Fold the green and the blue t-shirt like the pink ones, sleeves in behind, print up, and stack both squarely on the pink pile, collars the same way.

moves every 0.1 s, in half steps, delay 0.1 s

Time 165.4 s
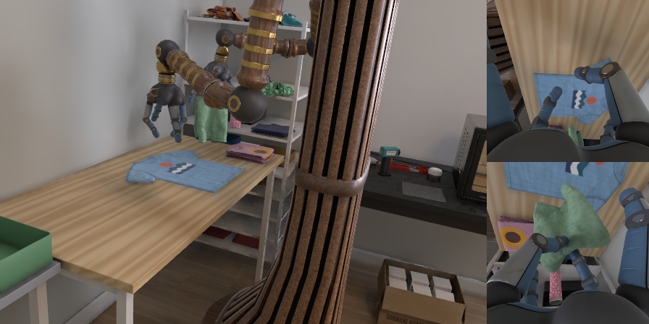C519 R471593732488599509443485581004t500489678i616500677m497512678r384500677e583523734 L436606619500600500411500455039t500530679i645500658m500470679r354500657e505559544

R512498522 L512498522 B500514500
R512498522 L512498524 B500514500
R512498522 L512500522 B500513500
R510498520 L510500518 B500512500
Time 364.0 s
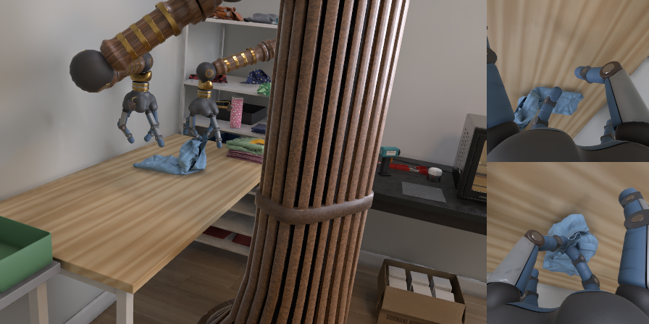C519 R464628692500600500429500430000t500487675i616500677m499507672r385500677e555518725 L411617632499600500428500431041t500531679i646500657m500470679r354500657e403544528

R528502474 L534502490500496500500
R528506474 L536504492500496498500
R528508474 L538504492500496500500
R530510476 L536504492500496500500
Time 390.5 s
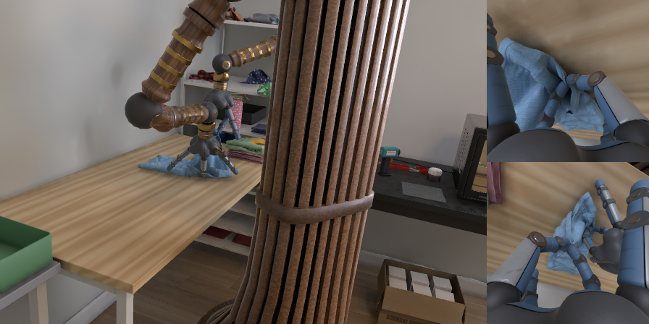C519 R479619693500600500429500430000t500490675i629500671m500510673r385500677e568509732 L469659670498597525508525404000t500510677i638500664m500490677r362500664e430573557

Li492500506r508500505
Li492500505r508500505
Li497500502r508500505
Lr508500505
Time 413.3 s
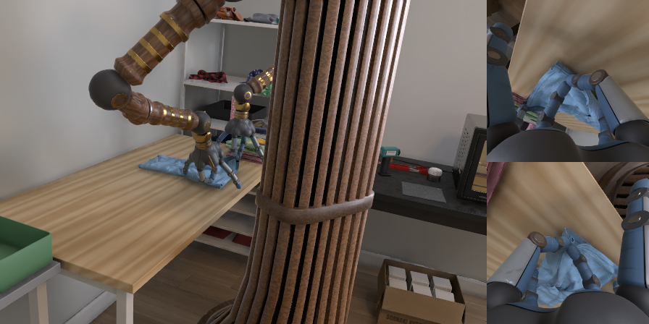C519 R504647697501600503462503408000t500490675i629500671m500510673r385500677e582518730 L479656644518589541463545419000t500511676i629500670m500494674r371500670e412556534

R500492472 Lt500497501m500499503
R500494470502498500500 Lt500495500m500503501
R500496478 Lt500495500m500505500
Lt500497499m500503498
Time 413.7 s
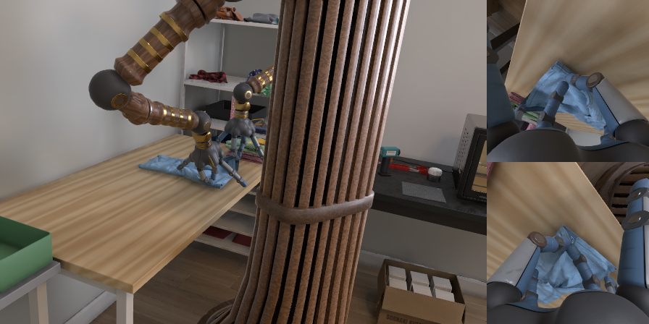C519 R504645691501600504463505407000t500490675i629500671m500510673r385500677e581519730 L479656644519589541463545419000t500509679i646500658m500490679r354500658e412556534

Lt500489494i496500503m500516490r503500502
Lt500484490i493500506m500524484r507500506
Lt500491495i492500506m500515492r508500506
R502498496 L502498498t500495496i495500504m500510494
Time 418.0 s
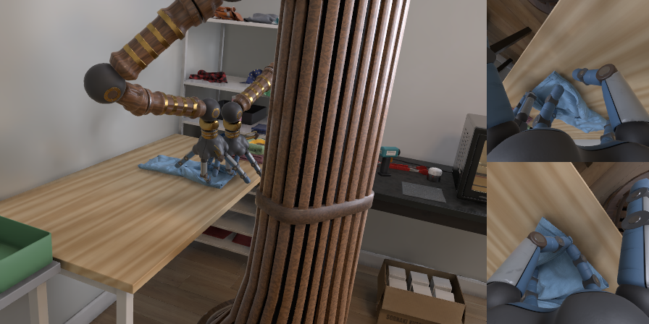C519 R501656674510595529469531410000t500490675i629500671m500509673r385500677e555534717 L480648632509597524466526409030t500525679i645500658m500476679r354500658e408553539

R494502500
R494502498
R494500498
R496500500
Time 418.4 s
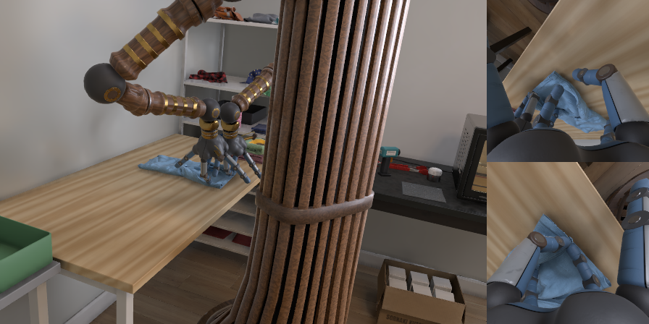C519 R499657674510595529469531410000t500490675i629500671m500509673r385500677e554535716 L480649632509597524466526409030t500525679i645500658m500476679r354500658e408553539

R498500500t500509494i504500497m500486491r492500496
Rt500498500i510500493m501500500r483500491
Rt500490504m500510505r474500484
Rt500489504i516500487m500512506r482500489
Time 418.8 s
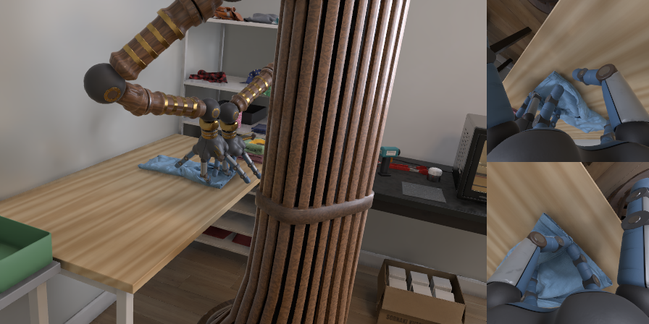C519 R498657674510595529469531410000t500490675i630500670m500509673r378500674e553535715 L480648632509597524466526409030t500525679i645500658m500476679r354500658e408553539

Rt500490504m500512506r486500489
Rt500495501m500507502r492500493
Rt500497500r494500495
Rt500499500
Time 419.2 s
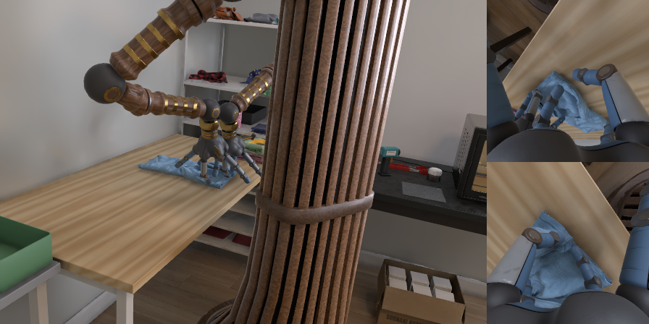C519 R498657674510595529469531410024t500478679i643500660m500521679r358500660e553535716 L480648632509597524466526409030t500525679i645500658m500476679r354500658e408553539

hold
Rt500498500m500503500
hold
Rt500498500
hold
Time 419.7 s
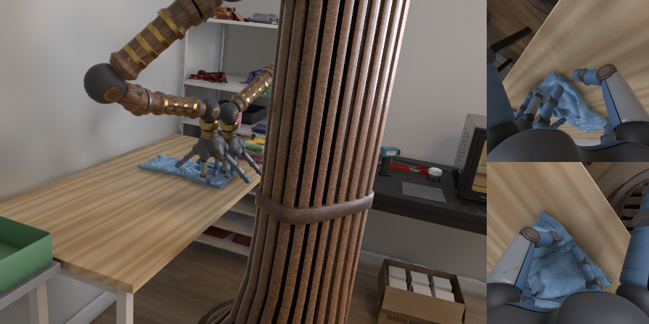C519 R498657674510595529469531410029t500476679i644500659m500524679r354500657e553535716 L480648632509597524466526409030t500525679i645500658m500476679r354500658e408553539

Rt500497500m500503500
hold
Rm500502500
hold
Rt500498500m500503500
hold
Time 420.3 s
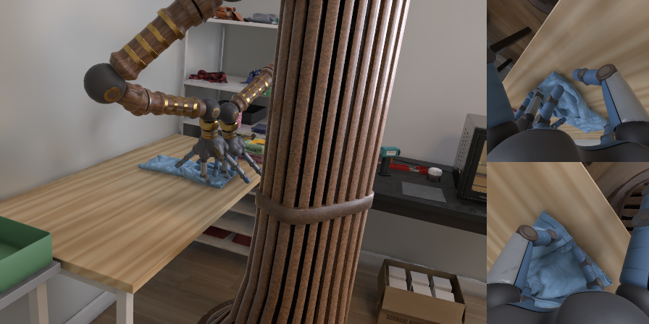C519 R498657674510595529469531410036t500472679i644500659m500527679r354500657e553535716 L480648632509597524466526409030t500525679i645500658m500476679r354500658e408553539

Rt500498500m500502500
hold
Rt500497500m500502500
R502490498498498502500t500498500
R502482498
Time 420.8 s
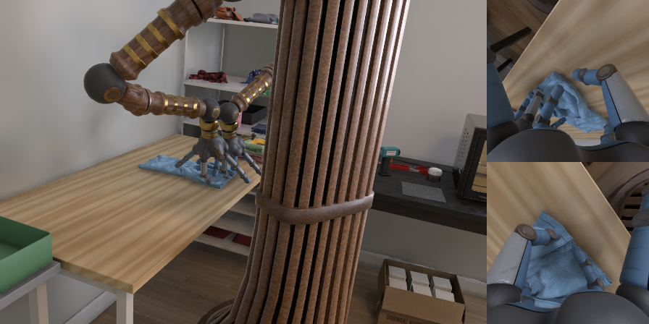C519 R498657674510595529469531410041t500470679i644500659m500530679r354500657e553535716 L480648632509597524466526409030t500525679i645500658m500476679r354500658e408553539

R504480500498498500500
R504478500496496500500
R502476500494496502500
R502474502
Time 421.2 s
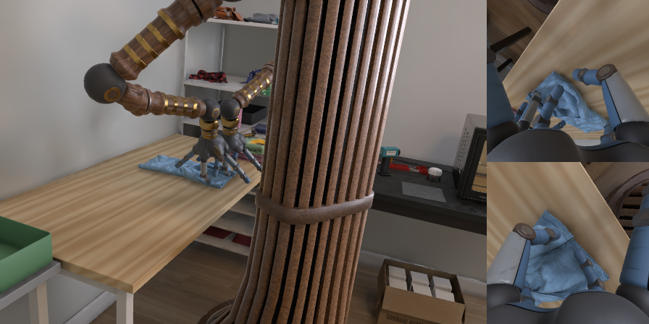C519 R498653674509596527471529409044t500469679i644500659m500531679r354500657e555532718 L480649632509597524466526409030t500525679i645500658m500476679r354500658e408553539

R504474506496498500500e506476516
R504474508494496500500 Lm500501499
R504472512494496502500 L502498502t500499500m500501500
R506470514494496502500 L504498506498500502500
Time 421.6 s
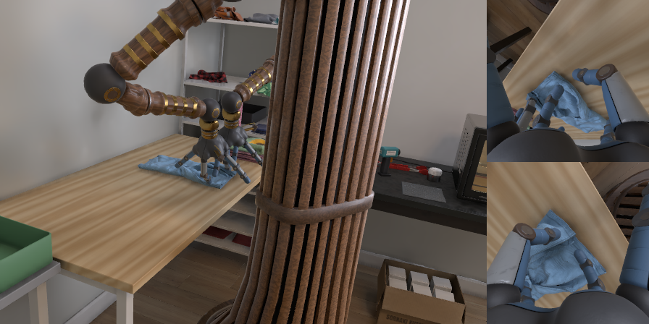C519 R498647675508597524473525407044t500469679i644500659m500531679r354500657e557527721 L480649632509597524466526409029t500525679i645500658m500476679r354500658e408553539

R508470520494496502500 L506500508
R508472522494496502500 L508500510
R506472526494496500500 L508500510498500500500
R506472528494496500500 L508498508496500502500
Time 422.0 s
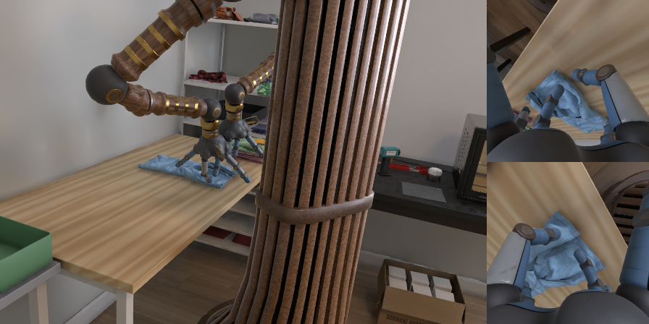C519 R499641679505598519476520405044t500469679i644500659m500532679r354500657e562521726 L481649633509597523466525409028t500524679i645500658m500476679r354500658e408554541

R506474530494496502500 L506498510
R508474532494496502500 L506500510498500502500
R508474534494496502500 L506500510
R506476536494496502500 L508500510498500500500
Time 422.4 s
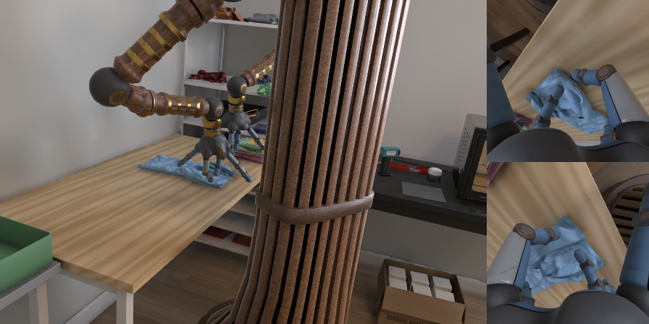C519 R500635686504599515479516403044t500469679i644500659m500532679r354500657e569514730 L482649636508597521466522409028t500524679i645500658m500476679r354500658e410556545

R506478536494496500500 L506502510496500500500
R506480536496496500500e520468512 L506502510496500502500
R504482534494496502500e520472510 L506502510
R506484534494496502500e522472510 L504502510498500502500
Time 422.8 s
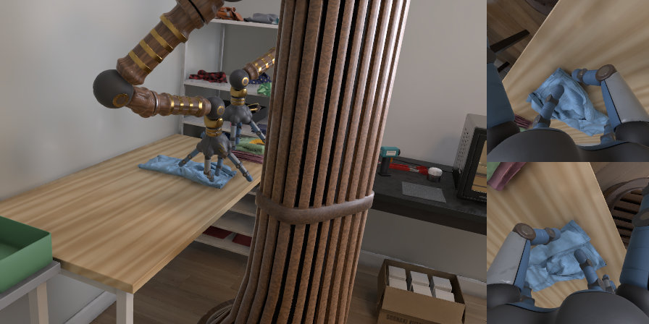C519 R500631694503599511482511402044t500469679i644500659m500532679r354500657e574507733 L483649638507598519466520408028t500524679i645500658m500476679r354500658e411558548

R506486536494496502500e522476508 L504504508
R504486534496496502500e520480506 L506504508498500502500
R504486532496496502500 L506506508496500502500
R504488532494496502500 L504506506
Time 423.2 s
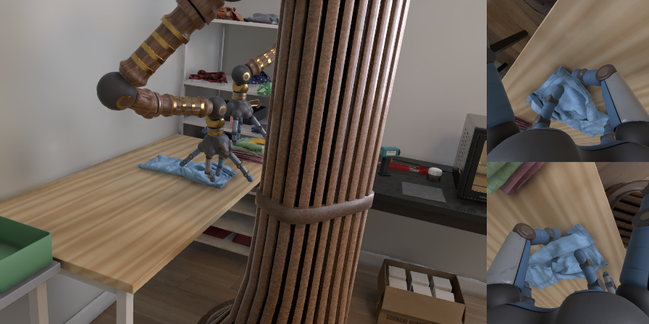C519 R501628702502600507485507401044t500469679i644500659m500532679r354500657e579502735 L483650640506598517465518408028t500524679i645500658m500476679r354500658e413560551

R504490532494496500500 L502504506498500500500
R504490530496498500500 L504504506498500502500
R502490526496498502500 L504506504498500502500
R504490524496496502500 L502506504
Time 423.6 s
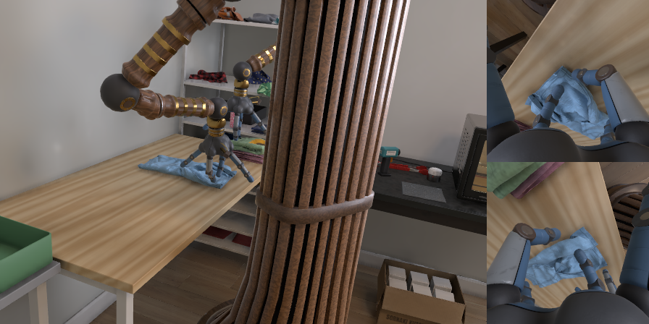C519 R501625709501600503488503401044t500469679i644500659m500532679r354500657e584499736 L484652642505599515465515408028t500524679i645500658m500476679r354500658e414562554

R504490522 L502504504498500500500
R502492520498498500500 L502502504
R502496510
R500498502
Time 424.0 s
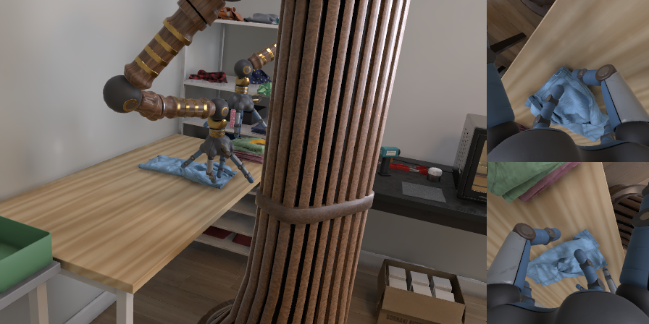C519 R502624713500600501490501401044t500469679i644500659m500532679r354500657e586496737 L484653643505599513465514407028t500524679i645500658m500476679r354500658e415562556

hold
hold
L502500498
hold
L500500498
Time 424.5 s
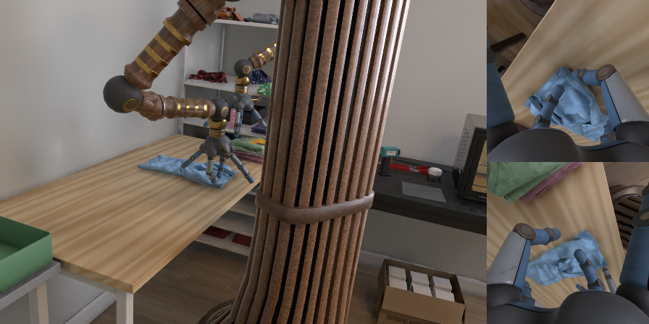C519 R502623715500600500490500400044t500469679i644500659m500532679r354500657e586496737 L484653643505599513465514407028t500524679i645500658m500476679r354500658e415563556

hold
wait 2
L502504498t500502500m500498500
L502508498
L500512498
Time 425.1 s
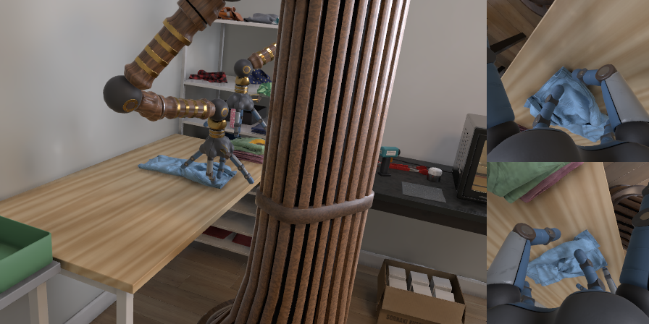C519 R502624715500600500490500400044t500469679i644500659m500532679r354500657e586496737 L484653643505599513465514407028t500524679i645500658m500476679r354500658e415563556

L500512498
L500512498
L500514500
L500514500
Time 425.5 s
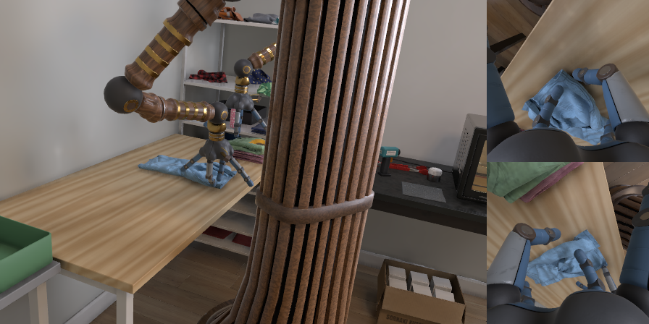C519 R502624715500600500490500400044t500469679i644500659m500532679r354500657e586496737 L484657643505599513465514407031t500526679i645500658m500475679r354500658e416563556

L500512498
L500510498
L500510500t500498500m500502500
L500508500t500497499i500500501m500505498
